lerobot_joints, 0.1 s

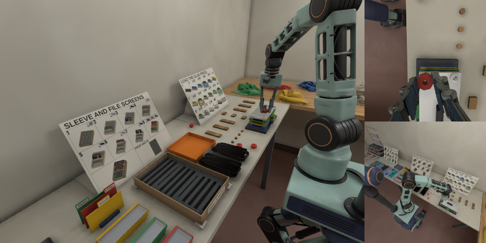R joints 32 11 -20 112 4 57 -161, 297 -319 966, 1 -1 -100, 96 28 1, 25. Torso joints 280. Base. Camera 81 680 1360, 55 -71 -44, -80 -59 -5
{"j1.pos": 32.5, "j2.pos": 10.9, "j3.pos": -19.6, "j4.pos": 111.8, "j5.pos": 4.5, "j6.pos": 57.3, "j7.pos": -160.6, "grip.pos": 18, "t1.pos": 280.1, "forward.pos": 0.0, "left.pos": 0.0, "turn_left.pos": 0.0}

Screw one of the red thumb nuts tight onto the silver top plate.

{"j1.pos": 32.9, "j2.pos": 12.4, "j3.pos": -19.6, "j4.pos": 111.1, "j5.pos": 5.1, "j6.pos": 56.8, "j7.pos": -161.1, "grip.pos": 14, "t1.pos": 280.0, "forward.pos": 0.0, "left.pos": 0.1, "turn_left.pos": 0.0}
